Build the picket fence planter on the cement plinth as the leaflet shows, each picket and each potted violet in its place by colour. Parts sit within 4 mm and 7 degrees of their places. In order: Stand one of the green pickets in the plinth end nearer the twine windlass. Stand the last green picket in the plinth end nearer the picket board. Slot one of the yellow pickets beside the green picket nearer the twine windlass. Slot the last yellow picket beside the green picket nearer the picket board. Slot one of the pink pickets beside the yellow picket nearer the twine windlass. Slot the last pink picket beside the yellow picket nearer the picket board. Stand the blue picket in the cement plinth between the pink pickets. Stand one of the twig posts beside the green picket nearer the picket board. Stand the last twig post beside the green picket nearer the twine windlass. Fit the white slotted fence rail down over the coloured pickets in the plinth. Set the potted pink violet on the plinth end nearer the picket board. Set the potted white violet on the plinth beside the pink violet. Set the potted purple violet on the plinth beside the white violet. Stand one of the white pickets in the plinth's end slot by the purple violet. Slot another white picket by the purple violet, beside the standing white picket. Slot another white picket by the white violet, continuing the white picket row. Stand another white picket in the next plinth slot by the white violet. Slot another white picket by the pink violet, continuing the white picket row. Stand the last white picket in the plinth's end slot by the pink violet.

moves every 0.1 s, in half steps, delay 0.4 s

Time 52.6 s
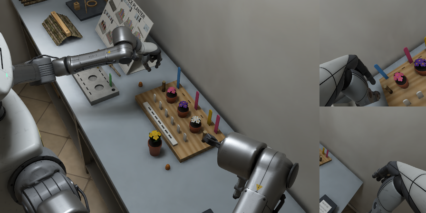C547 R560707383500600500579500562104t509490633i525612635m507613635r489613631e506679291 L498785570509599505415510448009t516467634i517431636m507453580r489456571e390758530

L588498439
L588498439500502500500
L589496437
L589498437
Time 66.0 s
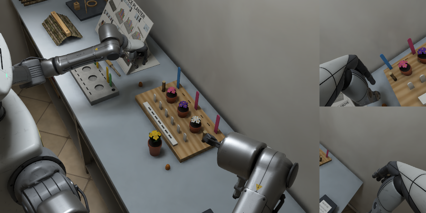C547 R560707383500600500579500562104t509490633i525612635m507613635r489613631e506680291 L485786576509599505416510447009t516467634i516431635m507453580r489456571e377761530

L598498459501502498500
L597498460
L599498461501502498500
L598498459
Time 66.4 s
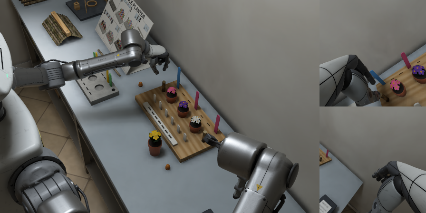C547 R560707383500600500579500562104t509490633i525612635m507613635r489613631e506680291 L507786568509600505415510448009t516467634i516431635m507453580r489456571e397760526

L592504461
L581516468
L557528477
L527536488
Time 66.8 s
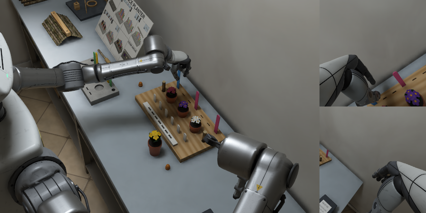C547 R560707383500600500579500562104t509490633i525612635m507613635r489613631e506680291 L529786559509600505414510450009t516467634i516431635m507453580r489456571e417755520

L504530498
hold
hold
L496498499500502500500
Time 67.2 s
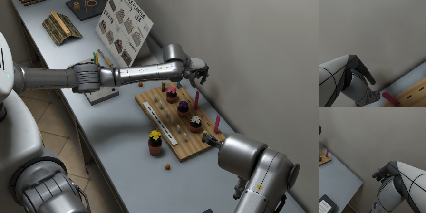C547 R561707383499600500579500562104t509490633i525612635m507613635r489613631e506680291 L545790552508600505414510450009t516467634i516431635m507453580r489456571e434748511

hold
hold
hold
hold
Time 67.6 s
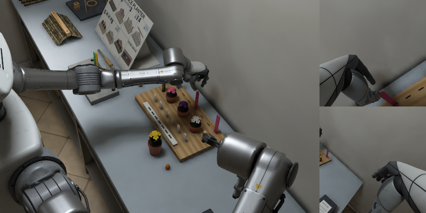C547 R560707383500600500579500562104t509490633i525612635m507613635r489613631e506680291 L545793553509599505414510450009t516467634i516431635m507453580r489456571e435748510

hold
L492498501
hold
hold
hold
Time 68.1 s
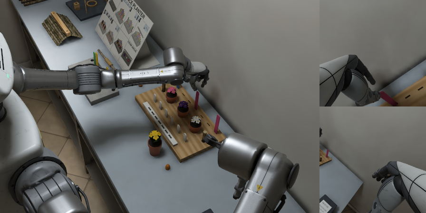C547 R560707383499600500579500562104t509490633i525612635m507613635r489613631e506680291 L546793552509599505414510450009t516467634i516431635m507453580r489456571e435748510

L498510499
L498524499
L497530498
L497530498
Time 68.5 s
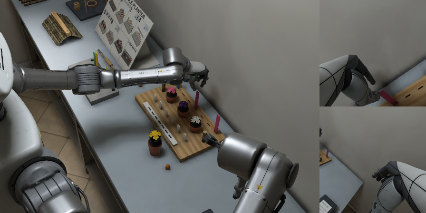C547 R560707383500600500579500562104t509490633i525612635m507613635r489613631e506680291 L545793553509599505414510450009t516467634i516431635m507453580r489456571e434748510

L496526499
L494520501
hold
L496502499
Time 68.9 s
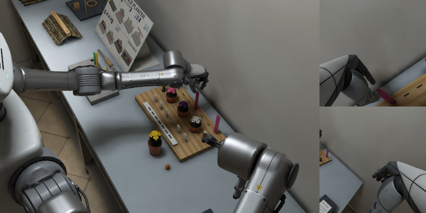C547 R560707383499600500579500562104t509490633i525612635m507613635r489613631e506680291 L545798552509600505414510450009t516467634i516431635m507453580r489456571e435749508

hold
hold
hold
hold
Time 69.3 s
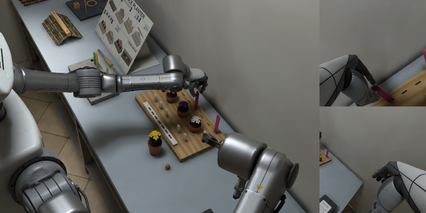C547 R560707383500600500579500562104t509490633i525612635m507613635r489613631e506680291 L545803552509600505414510450009t516467634i516431635m507453580r489456571e436750507

L497496498
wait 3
Lt500496500i500503500
Lt501495500i501504500
Lt501495500i501504500
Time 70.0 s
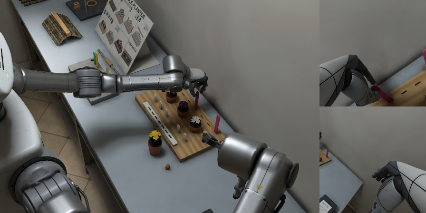C547 R560707383499600500579500562104t509490633i525612635m507613635r489613631e506680291 L545802552509599505414510450009t516467634i516431635m507453580r489456571e436750507

Lt501495500i501504500
Lt501495500i500504500
Lt501495500i500504500
Lt501495500i500504500
Li501505500
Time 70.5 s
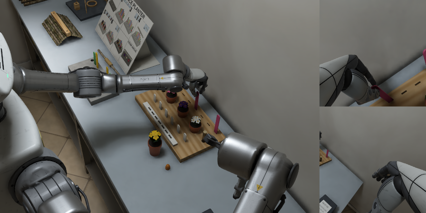C547 R560707383499600500579500562104t509490633i525612635m507613635r489613631e506680291 L545802552509599505414510450002t516462634i517435635m507453580r489456571e436750507

L496490499t501493498i501507498
L496474499t502476489i504523489m500500497r500500498
L496460499t505462478i508536478r500500497
L494450501t506459474i509540473m500500496r500500497
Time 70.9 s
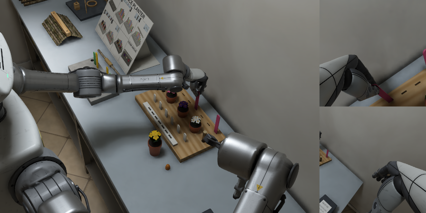C547 R560707383499600500579500562104t509490633i525612635m507613635r489613631e506680291 L545802552509599505414510450000t517457635i517439636m507453580r489456571e436750507

L489436504t505459475i508540473m500500497r500500497
L480418510t505460475m500500497r500500497e486480532
L461412518t505460476m500500497r500500497
L438420529t505460476i509541473m500500497r500499497
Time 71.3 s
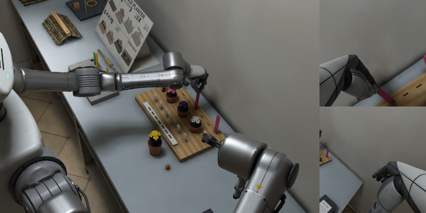C547 R560707383499600500579500562104t509490633i525612635m507613635r489613631e506680291 L545797552509599505414510450000t518454634i518441635m507453577r489456569e435749508

L420442540t505461476m500500497r500499497
L408466546t505461476m500500497r500499497
L401486549497498500500t505461476m500500497
L400494550t505461476m500499497r500499498
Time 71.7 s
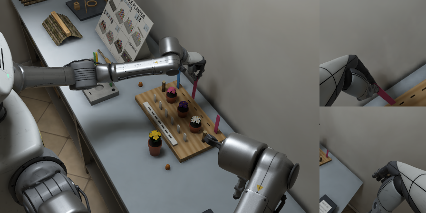C547 R560707383499600500579500562104t509490633i525612635m507613635r489613631e506680291 L540780555509599506414511450000t518453633i518441635m507453573r489456565e430748515

L402498551t505461476
L400500550t505461476r500499499
L400502550t505461476
L400500550t505461476e420500527
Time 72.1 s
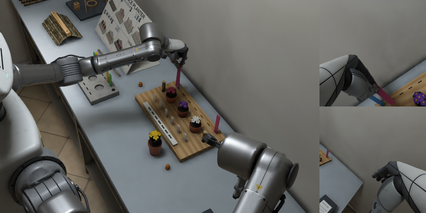C547 R560707383499600500579500562104t509490633i525612635m507613635r489613631e506680291 L521774565510599505414511450000t518453633i518441635m507452570r489455561e415751524

L400500550t505461476
L400500550t505461476
L400498550500498500500t505461477
L400498550t505461477
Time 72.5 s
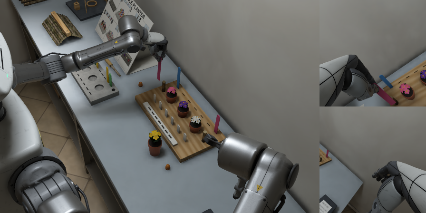C547 R560707383499600500579500562104t509490633i525612635m507613635r489613631e506680291 L500774575510599505414511450000t518453633i518441635m507452568r489454560e398755530

L401500549t505461477
L401500549t505461477
L403498550t505461477
L403498550t505461477
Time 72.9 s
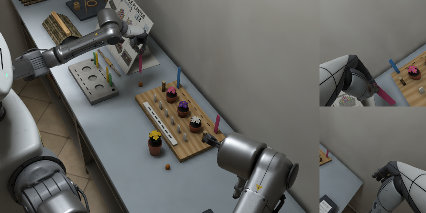C547 R560707383499600500579500562104t509490633i525612635m507613635r489613631e506680291 L479774586510599506415511449000t518453633i518441635m507452568r489454560e379754534

L403502547t505461477
L403504547t505461476
L407516545t505461476
L413536543t505461477
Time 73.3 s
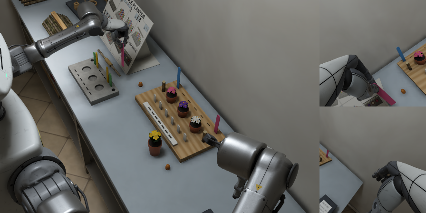C547 R560707383499600500579500562104t509490633i525612635m507613635r489613631e506680291 L458774597510599506415511449000t518453633i518441635m507452568r489454560e363752536

L429560535t505461477
L453578523t505461477
L474576511500498500500t505461476
L489560502t505461476
